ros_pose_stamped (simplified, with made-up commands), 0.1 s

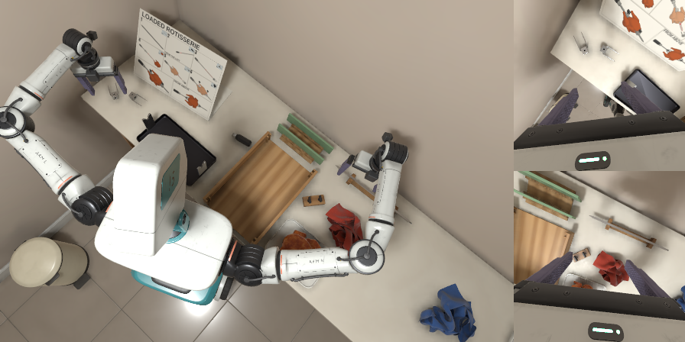R 464 -508 234, 0 0 -100, -10 -99 0, 128. L 467 473 211, 0 0 -100, 44 -90 0, 105. Base. Camera -5 -193 1286, 33 3 -94, 34 -94 9
right_pose: {position: {x: 0.4638, y: -0.5077, z: 0.2342}, orientation: {x: -0.999, y: 0.051, z: -0.002, w: 0.002}}
right_gripper: {position: 0.1280}
left_pose: {position: {x: 0.4671, y: 0.4733, z: 0.2113}, orientation: {x: 0.975, y: 0.224, z: -0.001, w: 0.001}}
left_gripper: {position: 0.1048}
base: {forward: 0.0000, left: 0.0000, turn_left: 0.000}

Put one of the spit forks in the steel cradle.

right_pose: {position: {x: 0.4638, y: -0.5077, z: 0.2339}, orientation: {x: -0.999, y: 0.051, z: -0.002, w: 0.002}}
left_pose: {position: {x: 0.4900, y: 0.4997, z: 0.1703}, orientation: {x: 0.965, y: 0.262, z: -0.001, w: 0.001}}
left_gripper: {position: 0.0748}
